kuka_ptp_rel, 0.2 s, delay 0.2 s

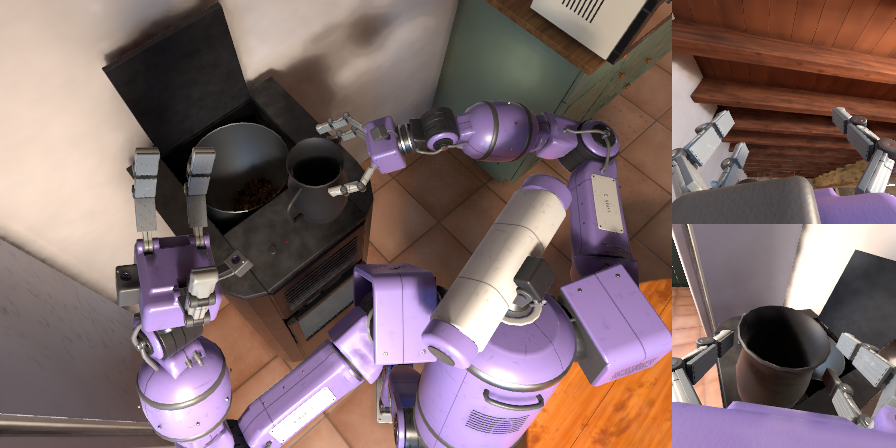R joints 106 30 -60 109 -86 33 -2, 366 345 1276, -19 92 -34, 98 21 3, 128. L joints -46 50 127 120 71 26 116, 15 412 1765, 27 -34 90, -90 -42 11, 128. Torso joints 485. Camera -160 255 2143, 41 6 -91, 9 -100 -2

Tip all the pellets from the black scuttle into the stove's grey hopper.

R: PTP_REL {A1 0.18, A2 3.60, A3 4.08, A4 0.95, A5 5.03, A6 3.28, A7 -1.83}
L: PTP_REL {A1 0.00, A2 0.00, A3 -0.08, A4 -0.04, A5 -0.05, A6 0.06, A7 0.03}
